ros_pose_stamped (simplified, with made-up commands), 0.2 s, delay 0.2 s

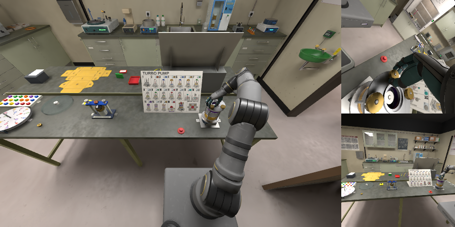R 489 -89 197, 0 5 -100, -14 99 5, 23, tips 13 20 105, 20 55 105, 5 56 105. Base. Head 0 50. Camera 17 159 688, 64 0 -77, 0 -100 0
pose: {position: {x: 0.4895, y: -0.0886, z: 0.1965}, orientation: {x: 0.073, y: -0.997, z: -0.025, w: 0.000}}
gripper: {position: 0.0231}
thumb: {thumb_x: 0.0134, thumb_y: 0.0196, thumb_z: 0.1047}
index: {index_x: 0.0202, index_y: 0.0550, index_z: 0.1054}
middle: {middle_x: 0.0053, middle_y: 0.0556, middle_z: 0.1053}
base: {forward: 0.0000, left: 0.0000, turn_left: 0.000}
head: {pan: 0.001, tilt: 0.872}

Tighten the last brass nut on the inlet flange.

pose: {position: {x: 0.4896, y: -0.0887, z: 0.1964}, orientation: {x: 0.073, y: -0.997, z: -0.025, w: 0.001}}
gripper: {position: 0.0036}
thumb: {thumb_x: 0.0164, thumb_y: 0.0509, thumb_z: 0.0919}
index: {index_x: 0.0178, index_y: 0.0392, index_z: 0.1001}
middle: {middle_x: 0.0042, middle_y: 0.0415, middle_z: 0.0992}
base: {forward: -0.0001, left: -0.0002, turn_left: 0.000}
